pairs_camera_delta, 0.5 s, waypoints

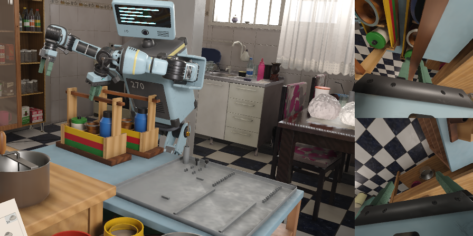R -702 -243 2022, -26 96 8, 59 22 -77, 110. L -385 -96 1761, -33 85 41, -58 16 -80, 21. Base. Camera 1397, 7 -97 -23

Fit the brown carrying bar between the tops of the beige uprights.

R: position x=+0 y=+0 z=+0 | L: position x=+0 y=+0 z=+0 rotation rx=+0.4 ry=+0.1 rz=-0.3 grip=+19 | base forward=+0 left=+0 turn_left=+0.0
